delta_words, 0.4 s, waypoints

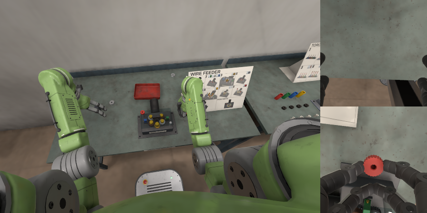R 142 682 376, 0 100 0, 32 0 -95, 19, tips 18 -17 145, 18 18 146, -18 4 146, -18 -5 145. L -369 584 318, 0 100 0, 99 0 14, 126, tips 18 74 147, 18 -74 147, -18 -74 147, -18 74 147. Base. Head -8 58. Camera 805, 0 85 53, 100 0 0

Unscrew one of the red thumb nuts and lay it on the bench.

R right 5 down 23 away 3 cw 16 close 15t501532482i499453466m500456461r500544463 L right 0 B500500500 E499499
